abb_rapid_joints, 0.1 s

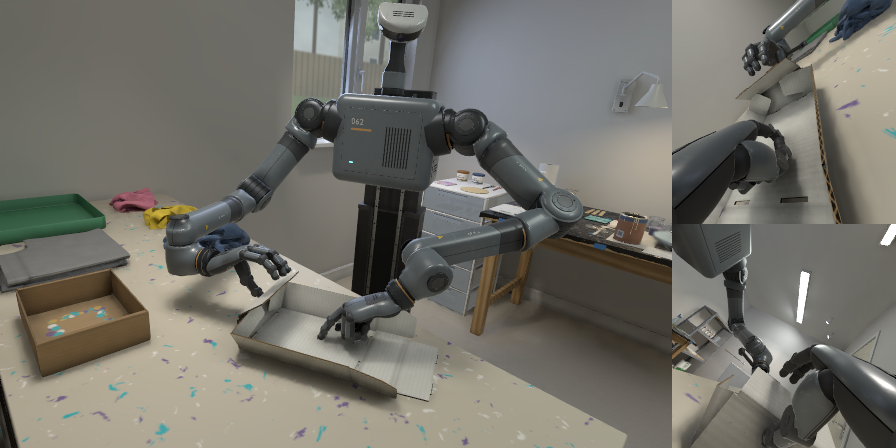R joints 18 30 -11 78 127 -83 -90, 507 -99 94, -2 84 -54, -3 54 84, 70, tips 16 3 124, 27 89 126, 6 91 125, -16 87 121. L joints 26 56 -56 112 61 -31 -11, 502 90 0, 9 -15 -98, -47 86 -18, 0, tips 35 -77 94, 30 -110 121, 6 -40 65, -13 -38 60. Torso joints 693. Base. Camera 1172 295 482, -89 -34 -31, -38 92 7
T_ROB_R: MoveAbsJ [18.1,30.2,-10.7,78.2,126.9,-83.4,-89.7], vmax, fine, tool0;
T_ROB_R: g_MoveTo 70.1;
T_ROB_R: Set_thumb [15.6,3.4,123.8];
T_ROB_R: Set_index [27.4,89.3,125.6];
T_ROB_R: Set_middle [5.6,90.6,124.9];
T_ROB_R: Set_ring [-16.2,87.3,121.3];
T_ROB_L: MoveAbsJ [25.7,56.4,-56.0,111.6,60.8,-31.5,-11.4], vmax, fine, tool0;
T_ROB_L: g_MoveTo 0.0;
T_ROB_L: Set_thumb [35.2,-77.3,94.4];
T_ROB_L: Set_index [29.5,-110.1,120.5];
T_ROB_L: Set_middle [5.6,-40.2,64.7];
T_ROB_L: Set_ring [-13.1,-38.0,59.5];
Set_torso [692.7];
Set_base [0.0,0.0,0.0];

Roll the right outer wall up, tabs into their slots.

T_ROB_R: MoveAbsJ [18.3,30.1,-11.2,77.9,126.1,-82.6,-89.4], vmax, fine, tool0;
T_ROB_R: g_MoveTo 63.7;
T_ROB_R: Set_thumb [16.8,8.8,124.5];
T_ROB_R: Set_index [27.6,87.5,125.8];
T_ROB_R: Set_middle [5.6,90.0,124.9];
T_ROB_R: Set_ring [-16.3,86.3,121.3];
T_ROB_L: MoveAbsJ [26.7,54.5,-57.6,109.3,58.2,-35.4,-9.4], vmax, fine, tool0;
T_ROB_L: Set_thumb [35.2,-77.1,94.5];
T_ROB_L: Set_index [27.6,-89.7,125.5];
T_ROB_L: Set_middle [5.6,-40.2,64.6];
T_ROB_L: Set_ring [-12.8,-38.0,59.5];
Set_torso [691.7];
